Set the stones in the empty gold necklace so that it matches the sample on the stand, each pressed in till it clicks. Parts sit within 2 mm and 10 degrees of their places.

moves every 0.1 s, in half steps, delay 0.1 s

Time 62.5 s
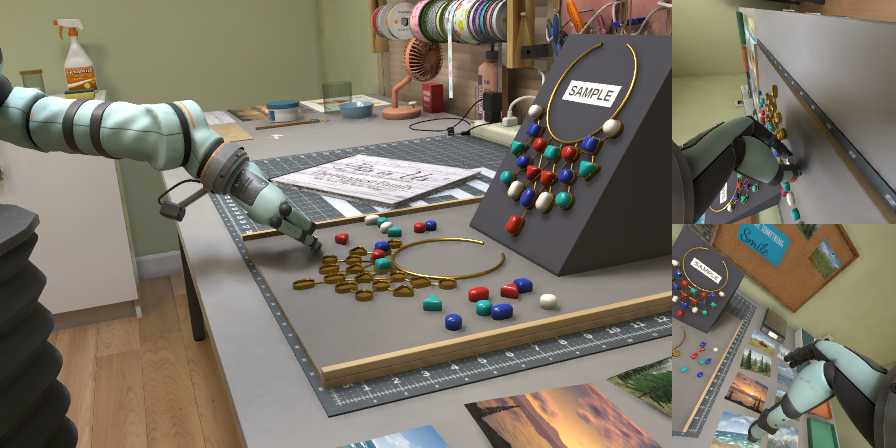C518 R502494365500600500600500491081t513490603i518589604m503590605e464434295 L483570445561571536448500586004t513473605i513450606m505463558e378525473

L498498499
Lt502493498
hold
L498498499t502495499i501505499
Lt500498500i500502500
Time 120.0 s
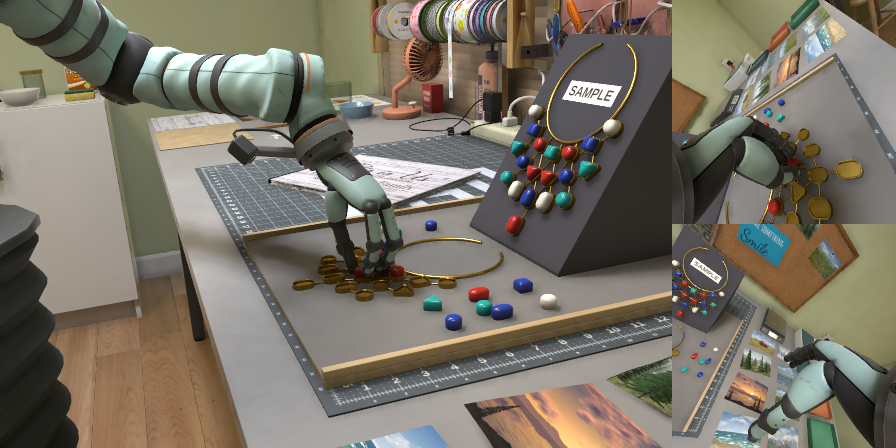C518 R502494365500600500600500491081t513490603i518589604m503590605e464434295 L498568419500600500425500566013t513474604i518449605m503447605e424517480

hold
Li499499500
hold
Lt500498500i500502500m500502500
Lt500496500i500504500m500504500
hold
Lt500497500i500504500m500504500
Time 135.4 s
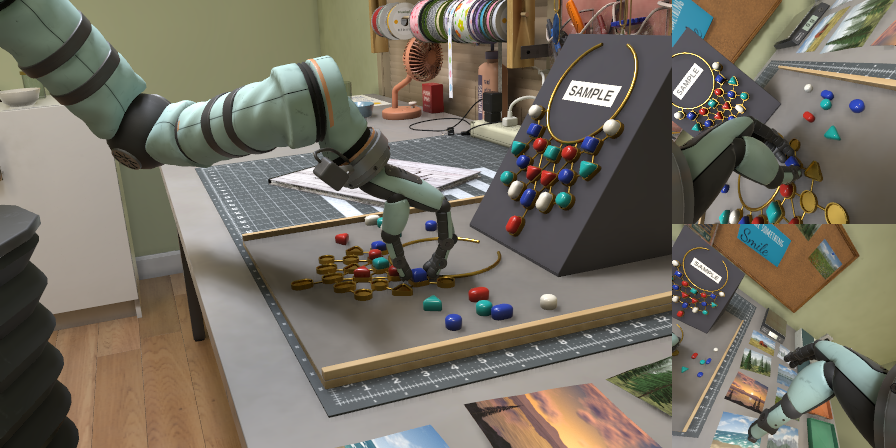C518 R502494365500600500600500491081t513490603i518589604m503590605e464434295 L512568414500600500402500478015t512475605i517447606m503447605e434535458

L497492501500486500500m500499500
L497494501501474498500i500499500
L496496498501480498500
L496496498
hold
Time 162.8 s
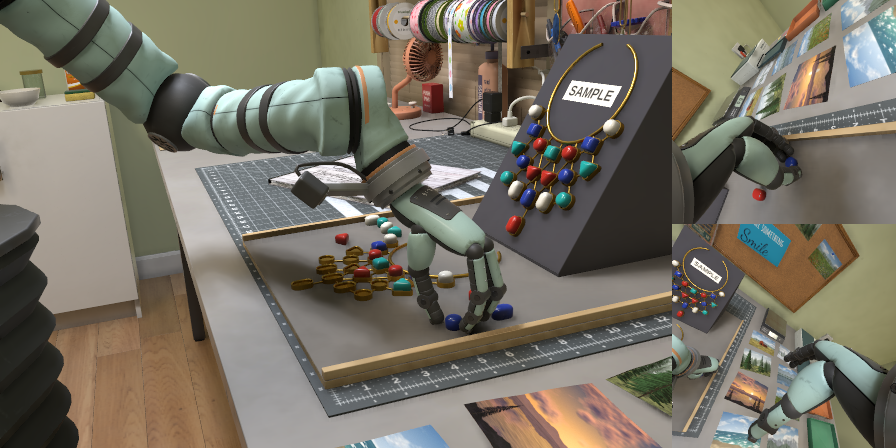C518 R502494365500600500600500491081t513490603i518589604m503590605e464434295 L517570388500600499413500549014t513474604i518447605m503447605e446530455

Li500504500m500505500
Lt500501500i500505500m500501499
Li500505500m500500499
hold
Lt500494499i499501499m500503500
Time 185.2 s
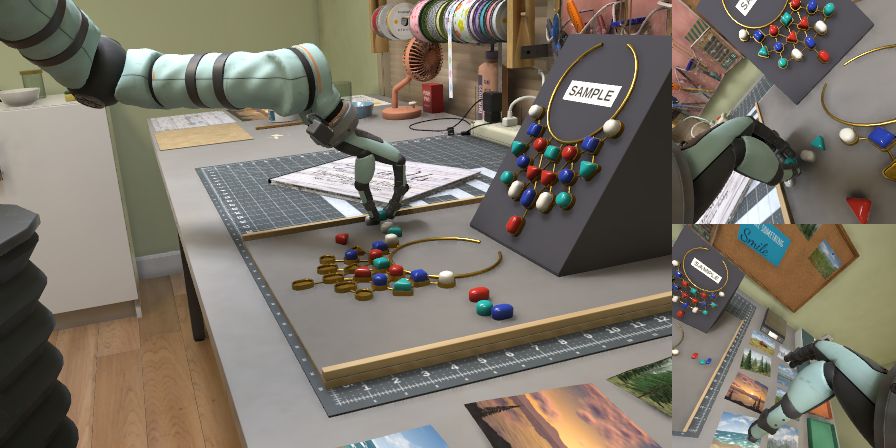C518 R502494365500600500600500491081t513490603i518589604m503590605e464434295 L506567463500600500406500466008t513472605i518452605m503450605e414518483

L479474468500518500500
L469478449502528501500
L458486431500534500500
L450496417500534500500
L450504417500534500500t500494498i500504499
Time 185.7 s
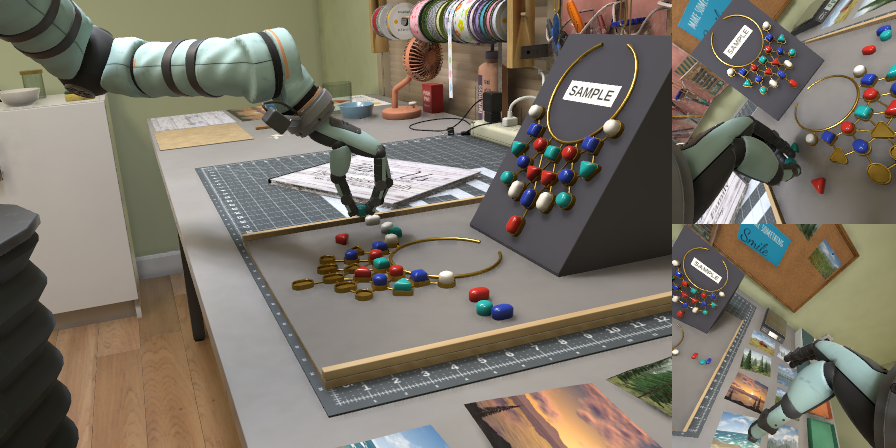C518 R502494365500600500600500491081t513490603i518589604m503590605e464434295 L498562450501600500401501488008t513472605i518452605m503450605e411515485

L455510429500536500500
L465514447499532502500
L476510464499522502500
L487504479500514500500
hold
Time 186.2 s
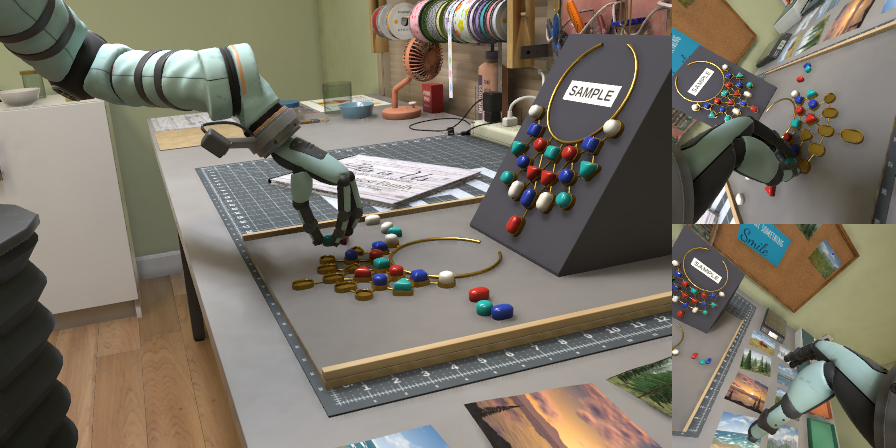C518 R502494365500600500600500491081t513490603i518589604m503590605e464434295 L488565435500600501401500515008t513472605i518453606m503450605e408515485

L499498497
L498498499
L498498499
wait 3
L497506496
L496514495
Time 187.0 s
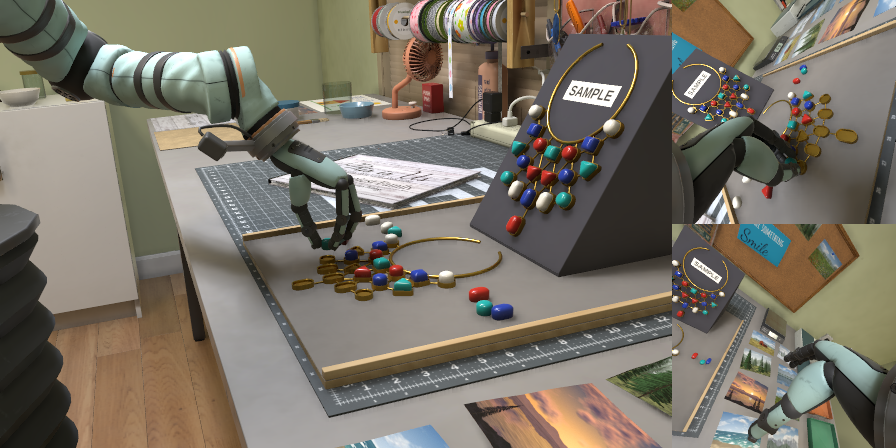C518 R502494365500600500600500491081t513490603i518589604m503590605e464434295 L488566434500600500401500517008t513472605i518453606m503450605e408516485

L497512496
L498508499
hold
hold
Lt500496499i500502499
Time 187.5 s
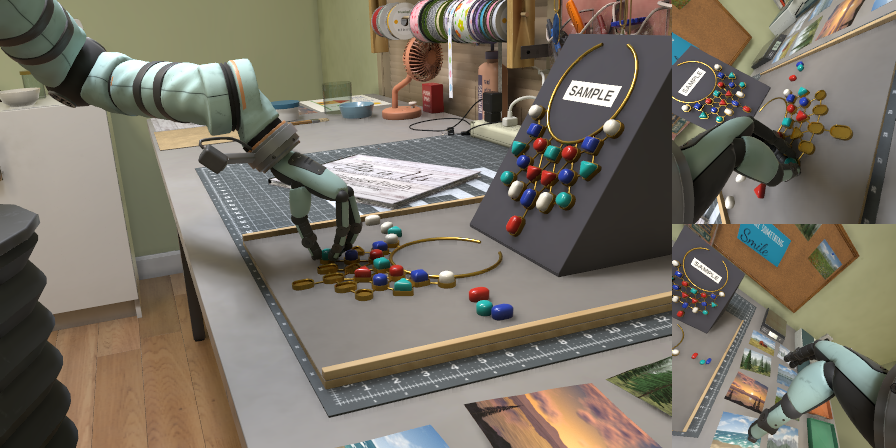C518 R502494365500600500600500491081t513490603i518589604m503590605e464434295 L488569434501600500401501517008t513472605i518453605m503450605e407517484

Lt500499500i500501500m500501500
L498496499t500501500i500499500m500499500
Lt500501500i500499500m500498500
L498494499t500502500i500498500m500498500
Lt500502500i500497500m500497500
L498490499t500502500
L497488501t500501500i500496500
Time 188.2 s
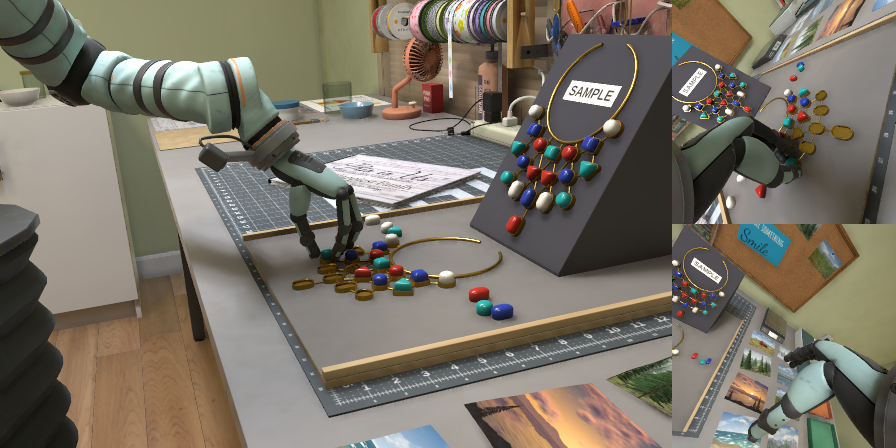C518 R502494365500600500600500491081t513490603i518589604m503590605e464434295 L488568434500600500401500517013t513475605i518450606m503448605e407517484

hold
Lt500499500i500498500
L496496498m501500500
hold
L498496499t500496500i500504500m500503500
Lt500494500i500506500m500505500
Lt500494500i500506500m500505500
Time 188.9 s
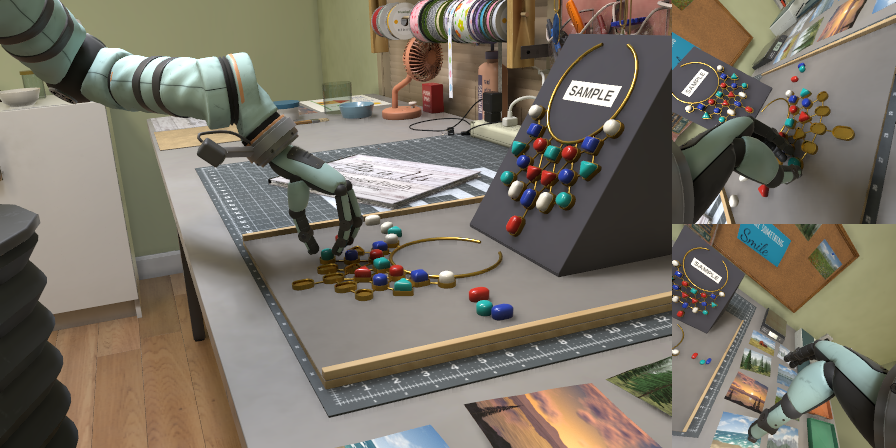C518 R502494365500600500600500491081t513490603i518589604m503590605e464434295 L488567434500600500401500517014t513474605i518447606m504447605e407516484

Lt500494500i500506500m500506500
Lt500499500i500507500m500506500
Lt500498499i499503499m500502499
Lt500493498i499504498
Lt501489496i499504497m500501498
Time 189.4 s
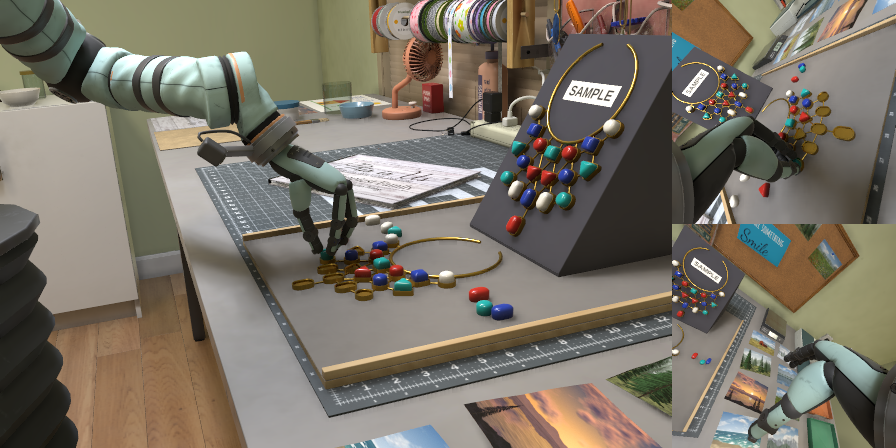C518 R502494365500600500600500491081t513490603i518589604m503590605e464434295 L488567434501600500401500517004t513470605i518454606m503453606e407516484

Lt501490497i500504498
L498504499i500505499m500503499
L498512499
L498520499
L498524499499500502500i499504498
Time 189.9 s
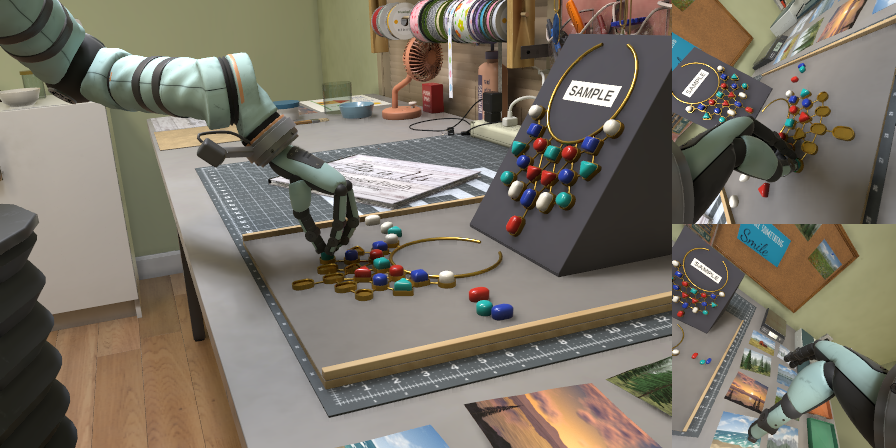C518 R502494365500600500600500491081t513490603i518589604m503590605e464434295 L488568434501600500401501517000t513466604i518455606m503452605e407517484

L497524501
L499522502
L499510502
L499498502
L499496502
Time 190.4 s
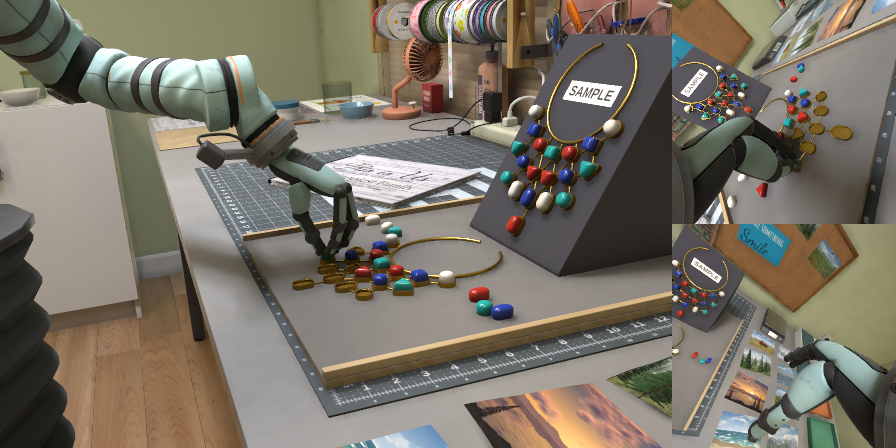C518 R501494365500600500600500491081t513490603i518589604m503590605e464435295 L488568434501600500401501517000t512466604i518455605m503452606e407517484

hold
hold
hold
L498498499t500495498
Lt500499499i500500499m501500499
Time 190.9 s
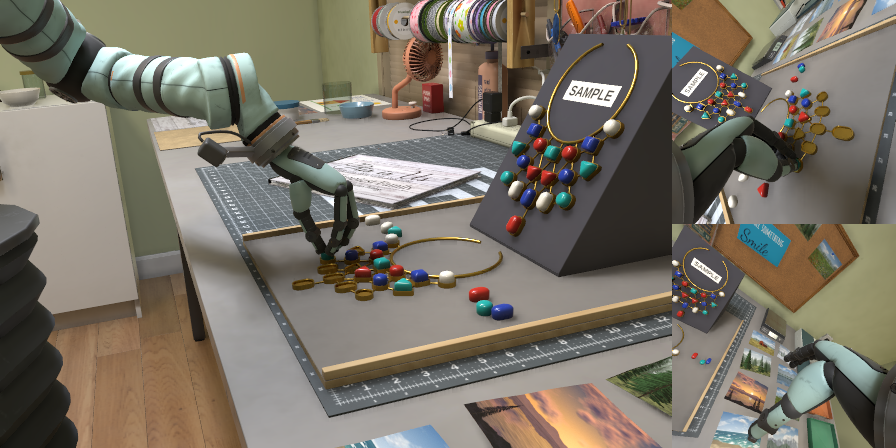C518 R502494365500600500600500491081t513490603i518589604m503590605e464434295 L488568434500600500401500517000t513466604i518455605m503452606e407516484

L498496499t500508500i500493500m500494499
L498492499t500513501i500488500m500490500
L498484499t500514501i500488500
L498476499t500509500
L502470505501496498500t500504500i500497500
L506470517500490500500t500501500
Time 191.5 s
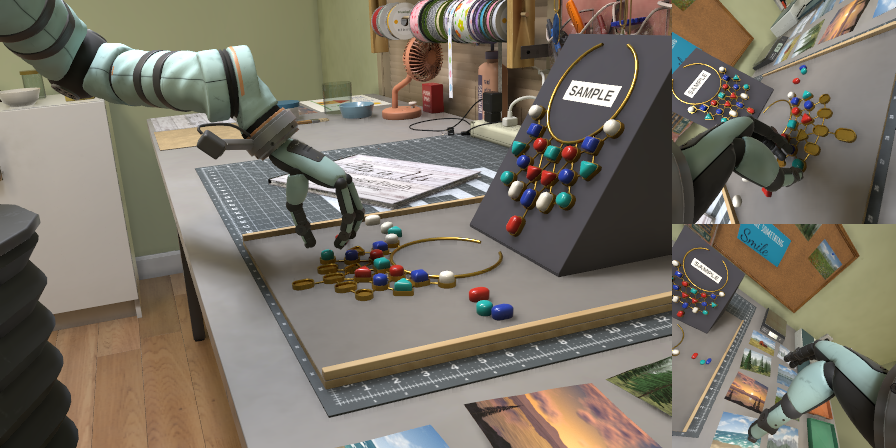C518 R502494365500600500600500491081t513490603i518589604m503590605e464434295 L488565434500600500401500517023t513479604i518443605m503443606e408515485

L514476533500484500500
L520482547500480500500
L525486562500478500500
L530490569500478500500
L531498572501476498500
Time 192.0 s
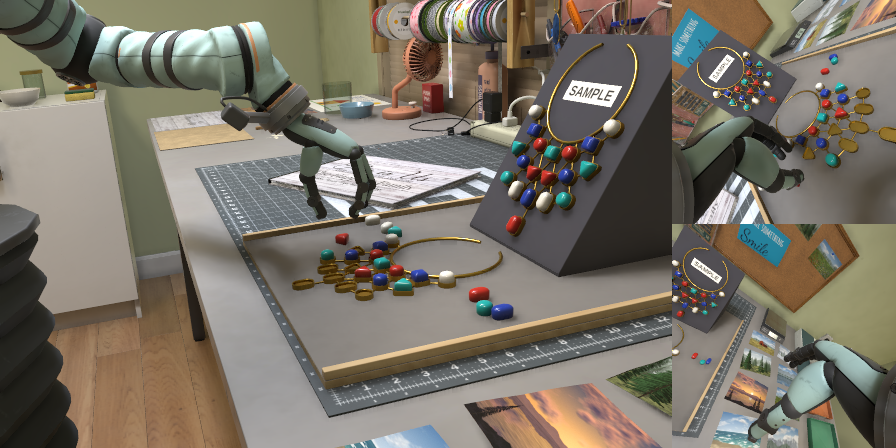C518 R502494365500600500600500491081t513490603i518589604m503590605e464434295 L493560445500600500400500501025t513480604i518442605m503442606e408510488

L530504569501476498500
L525506562503476499500
L519508549503478499500
L513506535500482500500
L507502520500488500500
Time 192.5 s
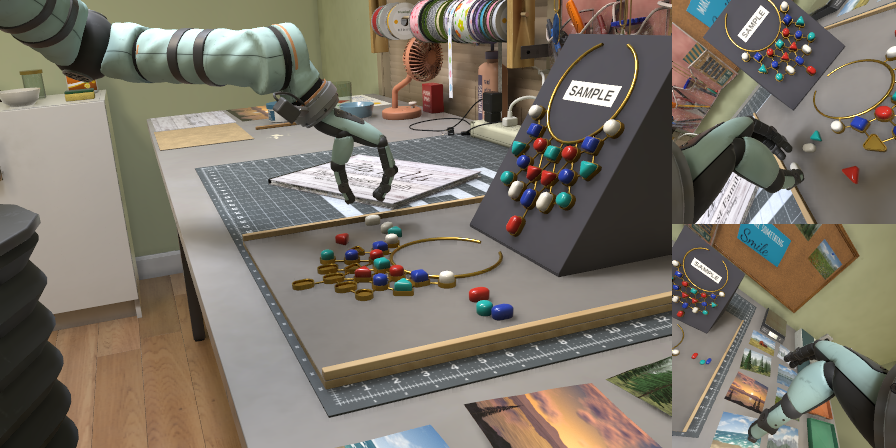C518 R502494365500600500600500491081t513490603i518589604m503590605e464434295 L501561464500600500402500479025t513480604i518442605m503442606e409510488

L502500508
L500500500
hold
hold
hold
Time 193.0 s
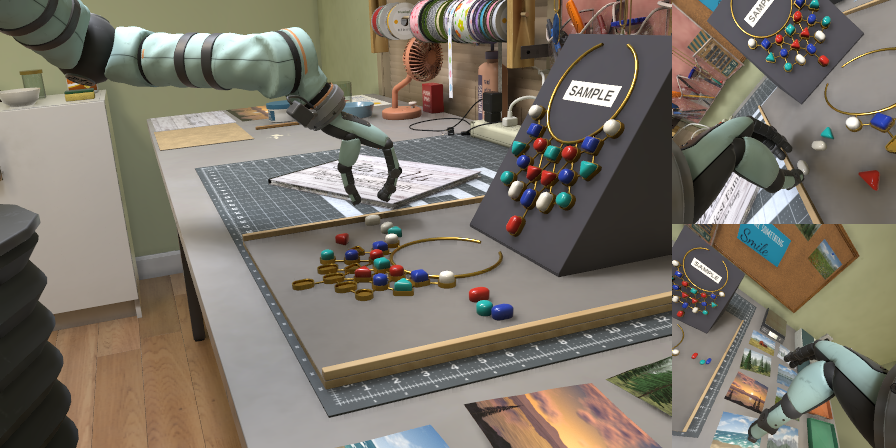C518 R502494365500600500600500491081t513490603i518589604m503590605e464434295 L502563467500600500404500474025t513480604i518442605m503442606e410511487

L498520499
L501542498500502500500
L501532498
L499512497501502498500
L497502496
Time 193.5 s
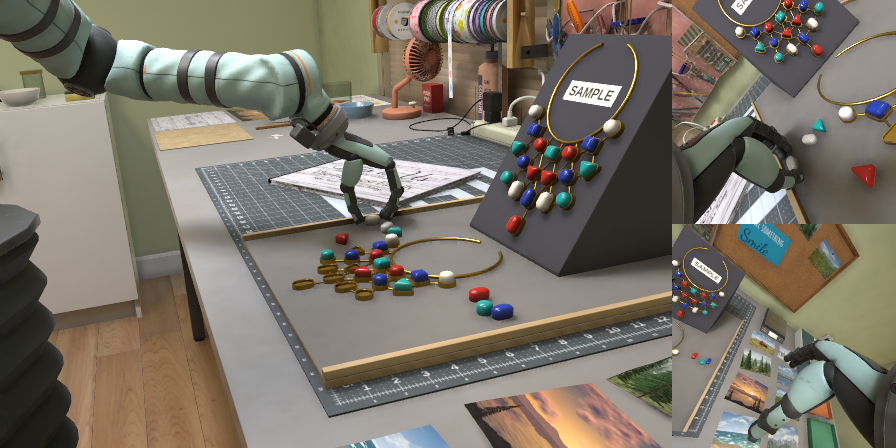C518 R502494365500600500600500491081t513490603i518589604m503590605e464434295 L503569467500600500403500475025t513480604i518442605m503442606e410514485

hold
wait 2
Lt500497500i500502500m501504499
L497496501t500495500i500504500m501506499
L497494501t500495500m500506500
Lt500496500i500504500m500505500
